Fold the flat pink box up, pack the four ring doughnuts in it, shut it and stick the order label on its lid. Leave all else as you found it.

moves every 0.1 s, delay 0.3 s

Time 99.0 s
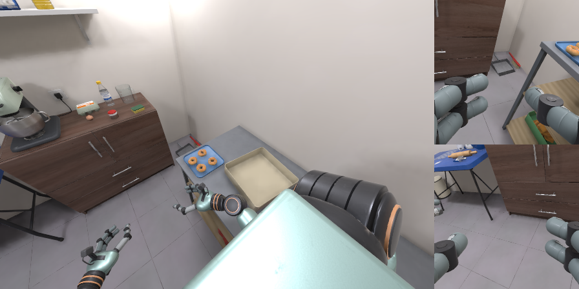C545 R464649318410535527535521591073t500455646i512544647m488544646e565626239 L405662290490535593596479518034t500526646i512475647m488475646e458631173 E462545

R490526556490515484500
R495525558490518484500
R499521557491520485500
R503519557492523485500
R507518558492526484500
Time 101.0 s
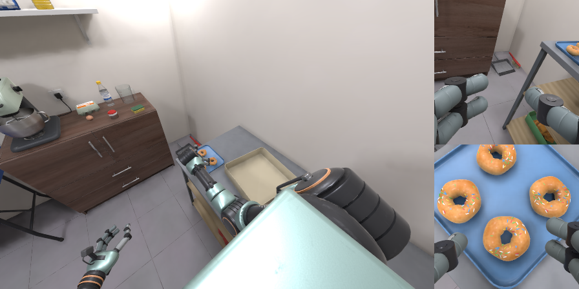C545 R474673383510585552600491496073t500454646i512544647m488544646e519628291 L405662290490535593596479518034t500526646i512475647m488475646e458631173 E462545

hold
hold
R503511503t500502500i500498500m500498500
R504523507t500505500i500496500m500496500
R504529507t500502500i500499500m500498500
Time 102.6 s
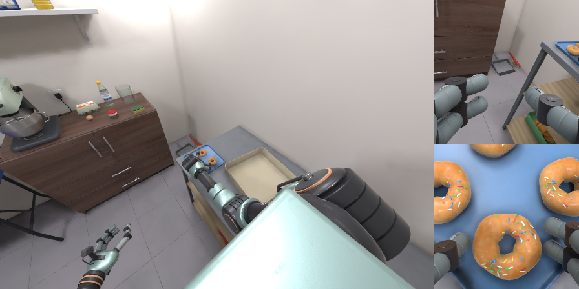C545 R475687385509585552600492496067t500457646i512541647m488541646e520627294 L405662290490535593596479518034t500526646i512475647m488475646e458631173 E462545

Rt500503499i500502499m500497499
Rt500506499i500498499m500493499
hold
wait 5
R502499500
hold
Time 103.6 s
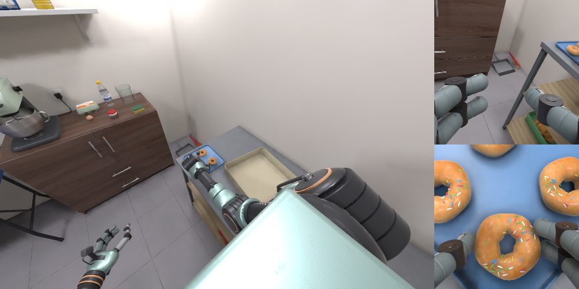C545 R475687385509585552600492496054t500463645i512532646m488536646e520627294 L405662290490535593596479518034t500526646i512475647m488475646e458631173 E462545

hold
hold
R501489500
R501479500
R500468500
R500462499
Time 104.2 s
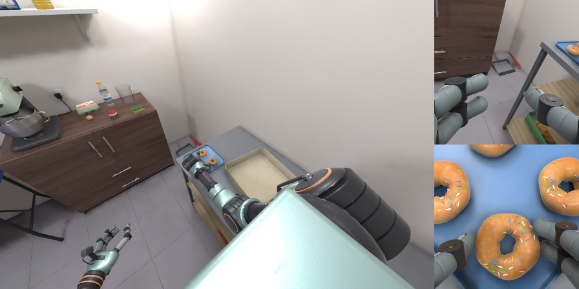C545 R476687385509585552600491496053t500464645i512532646m488536646e521627294 L405662290490535593596479518034t500526646i512475647m488475646e458631173 E462545

R500452499
R500448500
R500464500
R500485499
Rt500505499i500498500m500494499
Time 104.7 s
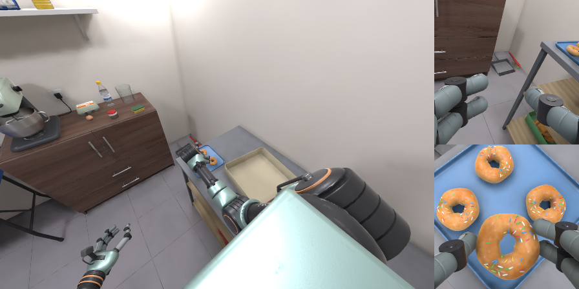C545 R476668385509585552600492496052t500464645i512532646m488536646e520627293 L405662290490535593596479518034t500526646i512475647m488475646e458631173 E462545

R501499500
B499500500
B492500500
B480500500
B465501499
B452501499
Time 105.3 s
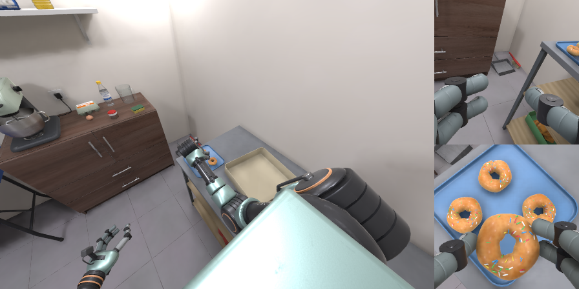C545 R476662385509585552600491496051t500465645i512531646m488535646e519627294 L405662290490535593596479518034t500526646i512475647m488475646e458631173 E462545

B441501499
B435500499
B433501499
B436501499
B444501500
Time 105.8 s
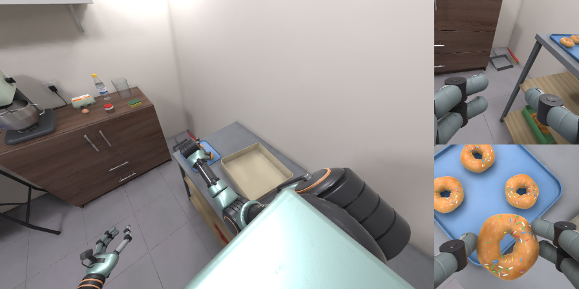C546 R481663379510585551599490496051t500465645i512531646m488535646e528628282 L410663284491536593596478518034t500526646i512475647m488475646e467630161 E462545

B453500500
B464500500
B478500499
B489501499
B496503491
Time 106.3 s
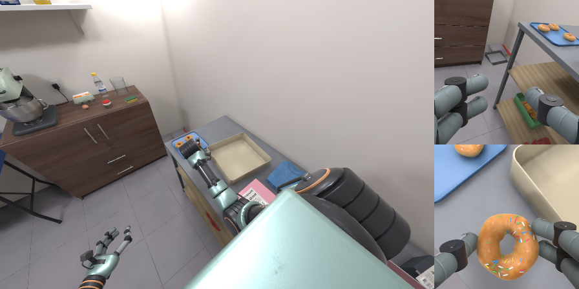C546 R479662381509585552600491496051t500465645i512531646m488535646e524628287 L408662286490535593596479518034t500526646i512475647m488475646e463630166 E462545

B497508477
B494514460
B491520446
B488524435
B487526429
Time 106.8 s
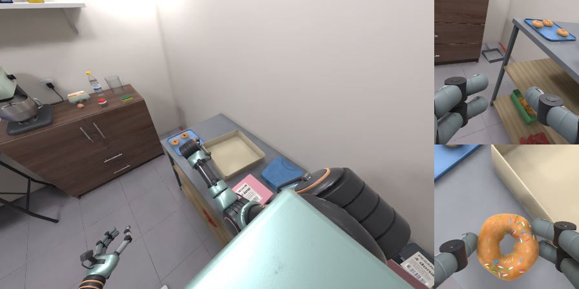C546 R479662381509585552600491496051t500465645i512531646m488535646e525628286 L409662286490535593596479518034t500526646i512475647m488475646e463630165 E462545

B487525429
B489524433
B491521440
B493517453
B495510470
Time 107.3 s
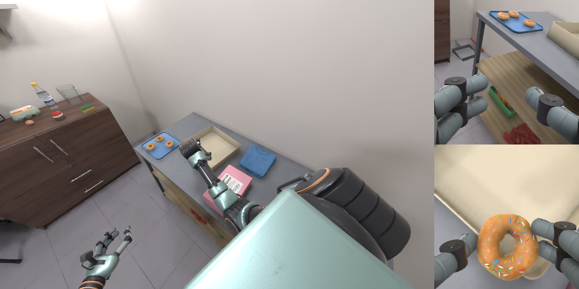C546 R479661381509585552600492496050t500465645i512530646m488535646e525628287 L409661286490535593596479518034t500526646i512475647m488475646e463630165 E462545

B497505486
B500501490
B501501483
B501503468
R501501499 B501505455
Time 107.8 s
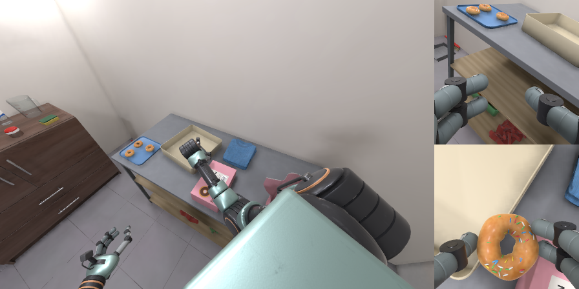C546 R479661381509585552600491496050t500465645i512530646m488535646e525628287 L409662286490535593596479518034t500526646i512475647m488475646e464630165 E462545

B500505443
B499505432
B499505425
B501506422
B503507420
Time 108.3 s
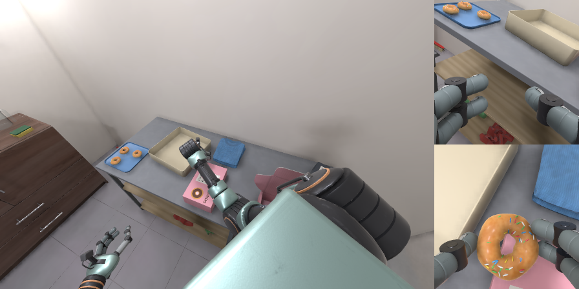C545 R479661382510585552600491496050t500465645i512530646m488535646e526629290 L409662287490535593596479518034t500526646i512475647m488475646e465631168 E462545

B504508421
B504508426
B503508431
B502507439
B501505449
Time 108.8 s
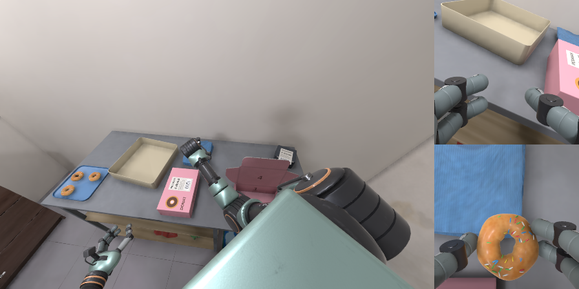C545 R479662384509585552600491496050t500465645i512530646m488535646e525628292 L409662290490535593596479518034t500526646i512475647m488475646e464632171 E462545

B501503460
B501502474
B501501487
hold
hold
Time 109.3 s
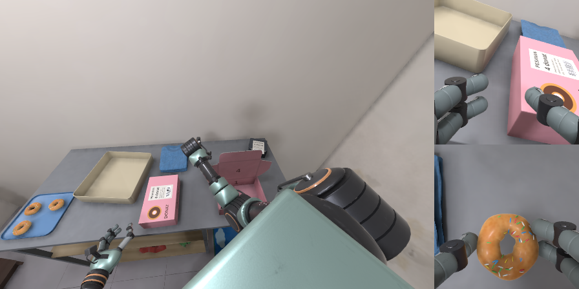C544 R480661388509585553600491496050t500465645i512530646m488535646e527628300 L409662293490534593596479518034t500526646i512475647m488475646e466632179 E462545

hold
hold
hold
hold
Rt500504500i500498500m500494500
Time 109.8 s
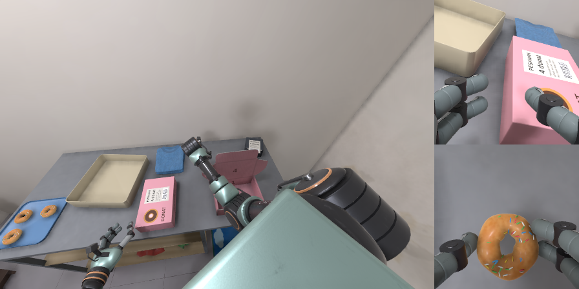C544 R480662388509585552600491496050t500465645i512530646m488535646e527628299 L409662294490535593596479518034t500526646i512475647m488475646e466632179 E462545

hold
hold
hold
R484491485497497509500
R466482470493493518500 L502500501
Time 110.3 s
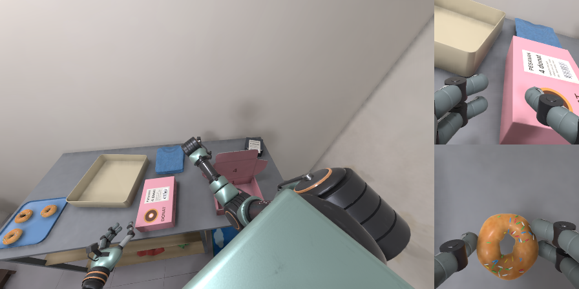C545 R480662388509585552600491496050t500465645i512530646m488535646e527628299 L409662294490535593596479518034t500526646i512475647m488475646e466632179 E462545

R459475460491491523500
R463472457492491523500
R470470454492491523500
R478469452492490523500
R488469449493491523500
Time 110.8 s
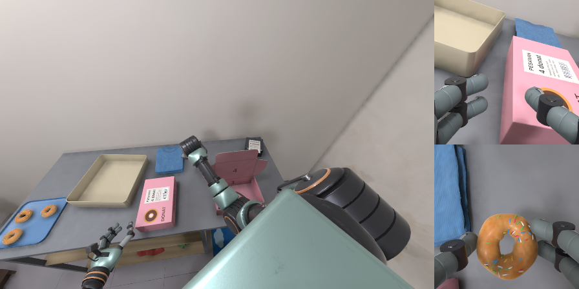C545 R468656378489588545599511504050t500465646i512530646m488534647e526629295 L409662294490535593596479518034t500526646i512475647m488475646e466632179 E462545

R501472447493493522500
R520483450494496517500
R538496455495500511500
R551511466497504503500
R558522477498506496500
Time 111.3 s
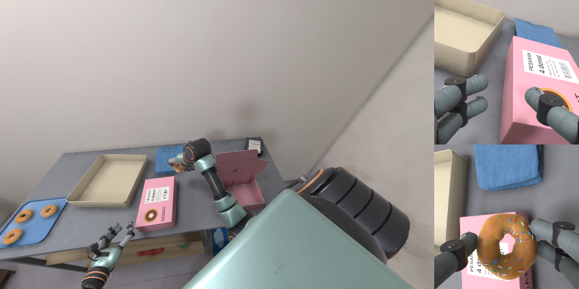C544 R457640352449581530586549514050t500465646i512530646m488534647e530633281 L409662294490535593596479518034t500526646i512475647m488475646e466632179 E462545

R560529487500506491500 L502500501
R561533494501506488500
R560532500503506486500
R560531503504505484500
R561529507506503483500
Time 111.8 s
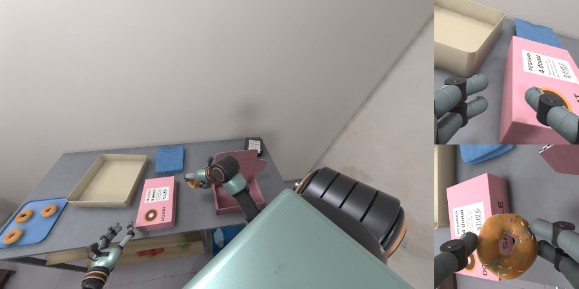C544 R480645335449581529585552507050t500465646i512530646m488534647e559635267 L409662294490535593596479518034t500526646i512475647m488475646e465632179 E462545

R563527510507501481500
R563523515509498481500
R563519519510497480500
R562515525511495479500
R557510526511494480500
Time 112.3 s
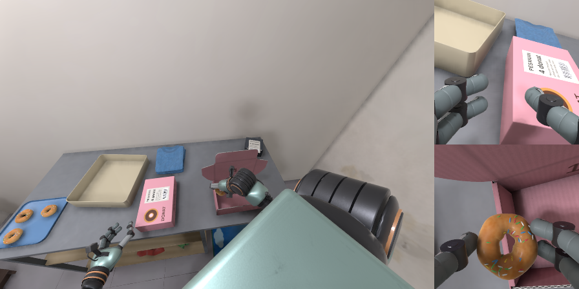C544 R510660336475589539597525503050t500465646i512530646m488534647e589625268 L409662294490535593596479518034t500526646i512475647m488475646e465632179 E462545

R536505518507495487500
R515502507
hold
hold
R502518504
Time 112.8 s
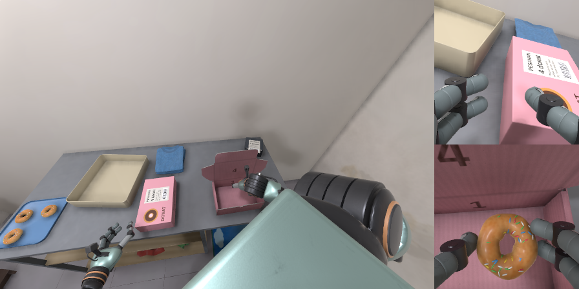C544 R537666347500585553599492513050t500465646i512530646m488534647e608609280 L409662294490535593596479518034t500526646i512475647m488475646e465632179 E462545

R501535507500499501500
R500541507
R500537505
R500531504
R501525503
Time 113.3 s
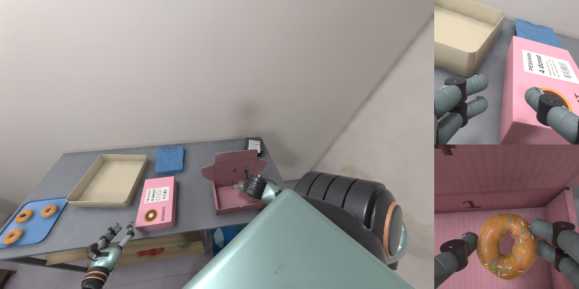C544 R537673348501585553599491513050t500465646i512530646m488534647e604613275 L409662294490535593596479518034t500526646i512475647m488475646e465632179 E462545

R501517503
R502511502
Rt500501500m500498500
Rt500499500i500501500m500501500
Rt500498500i500503500m500502500
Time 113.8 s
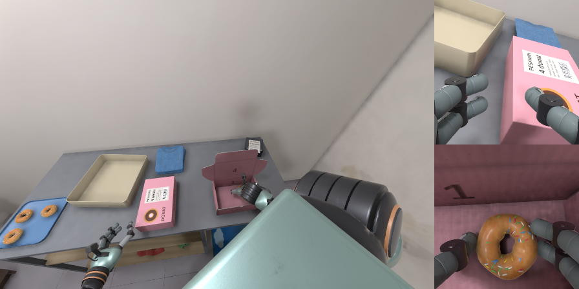C544 R536687350500585553599491514050t500465646i512530646m488534647e596620269 L409662294490535593596479518034t500526646i512475647m488475646e465632179 E462545

Rt500497500i500504500m500504500
Rt500496500i500505500m500505500
R501502501
Ri500505500m500501500
hold
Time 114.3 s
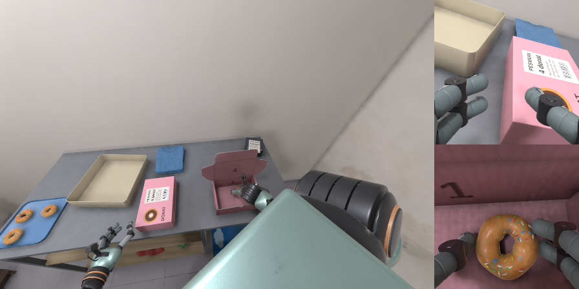C544 R537688350500585553599491514054t500463646i512532646m488536647e596621269 L409662294490535593596479518034t500526646i512475647m488475646e465632179 E462545

hold
Ri500502501
hold
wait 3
R502503501
R502504501
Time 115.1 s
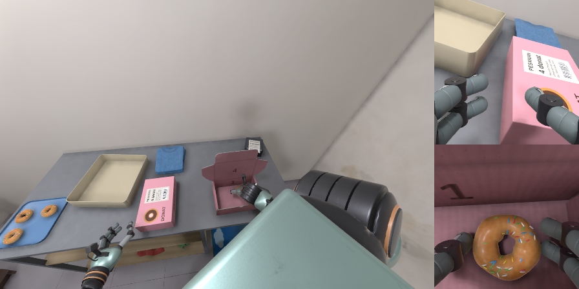C544 R536688350500585553599491514062t500460646i512539647m488539647e595621269 L409662294490535593596479518034t500526646i512475647m488475646e465632179 E462545

hold
hold
R502492499
R503480497
R503466497
R503459496
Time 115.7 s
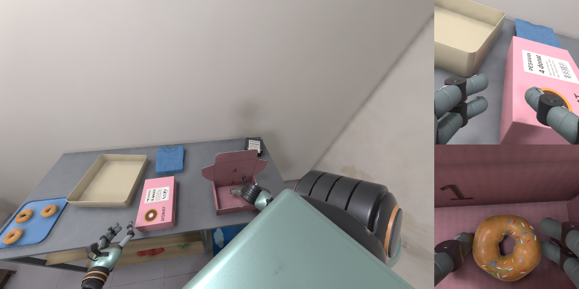C544 R536688351500585553599492514062t500460646i512539647m488539647e595621269 L409662294490535593596479518034t500526646i512475647m488475646e465632179 E462545

R504454496
R505453496
R506458498
R503462500499500500500
R486462501492499503500
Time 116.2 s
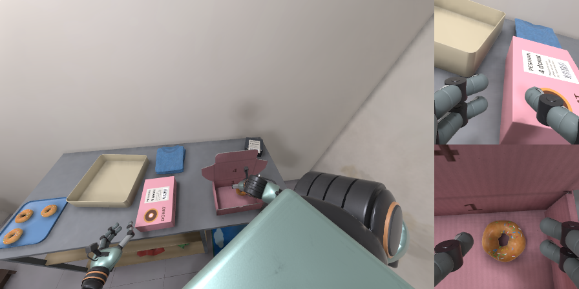C544 R537668348500585553599492514062t500460646i512539647m488539647e606612278 L409662294490535593596479518034t500526646i512475647m488475646e465632179 E462545

R467459499484498507500
R458457498482495510500
R456456497484493513500
R459455496488490514500
R461454495490489515500
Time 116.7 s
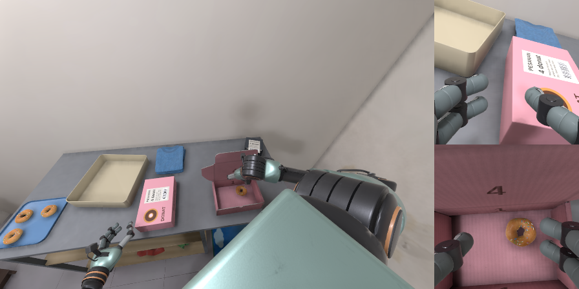C544 R526648346494591540599500516062t500460646i512539647m488539647e611597302 L409662294490535593596479518034t500526646i512475647m488475646e465632179 E462545

R466453494492487515500
R468451492494486515500
R472449490496485514500
R475447487497483514500
R481446485500481513500
